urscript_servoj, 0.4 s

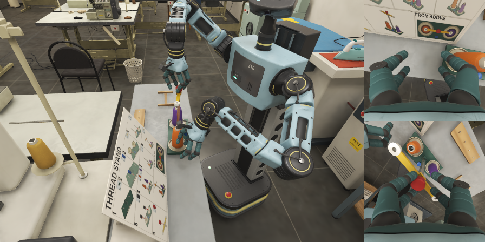R joints 136 22 -114 95 132 -84 127, 426 -55 298, -1 1 -100, 43 -91 -1, 25, tips 20 -20 130, 19 21 131, -19 20 131, -19 -21 131. L joints 52 46 -53 124 51 -92 140, 482 141 131, 44 -11 -89, -22 -97 1, 61, tips 19 39 131, 19 -39 131, -19 -39 131, -19 39 131. Torso joints 621. Base. Camera 725 631 754, -32 -68 -66, -91 42 1
servoj([2.3757, 0.3844, -1.9935, 1.6644, 2.3035, -1.4656, 2.2094]) # right
rq_move(198) # right
set_thumb([0.020, -0.020, 0.130]) # right
set_index([0.019, 0.021, 0.131]) # right
set_middle([-0.019, 0.020, 0.131]) # right
set_ring([-0.019, -0.021, 0.131]) # right
servoj([0.9084, 0.8103, -0.9315, 2.1689, 0.8924, -1.6094, 2.4363]) # left
rq_move(115) # left
set_thumb([0.019, 0.039, 0.131]) # left
set_index([0.019, -0.039, 0.131]) # left
set_middle([-0.019, -0.039, 0.131]) # left
set_ring([-0.019, 0.039, 0.131]) # left
set_torso([0.621])
set_base([0.000, 0.000, 0.0000])

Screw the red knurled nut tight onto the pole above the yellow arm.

servoj([2.3757, 0.3844, -1.9926, 1.6629, 2.3049, -1.4668, 2.2074]) # right
rq_move(187) # right
set_thumb([0.018, -0.023, 0.131]) # right
set_index([0.019, 0.022, 0.131]) # right
set_middle([-0.019, 0.023, 0.131]) # right
set_ring([-0.019, -0.023, 0.131]) # right
servoj([0.9085, 0.8097, -0.9317, 2.1677, 0.8923, -1.6092, 2.4358]) # left
rq_move(114) # left
set_index([0.019, -0.040, 0.131]) # left
set_middle([-0.019, -0.040, 0.131]) # left
set_ring([-0.019, 0.038, 0.131]) # left
set_base([0.000, 0.000, 0.0001])
